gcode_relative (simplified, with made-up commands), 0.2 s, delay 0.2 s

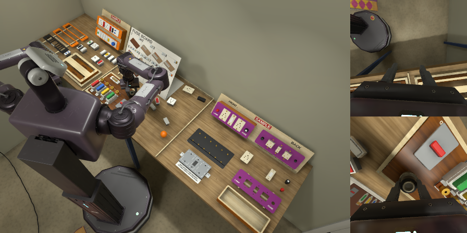R 516 -64 54, 0 0 -100, -33 94 0, 42. L 420 344 132, 0 0 -100, 70 71 0, 58. Base. Camera -353 -515 1270, 52 10 -85, 20 -98 0

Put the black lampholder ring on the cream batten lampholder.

T1 G91 G1 X0.0 Y-0.4 Z-0.2 A0.0 B-0.4 C-16.2 S32.1
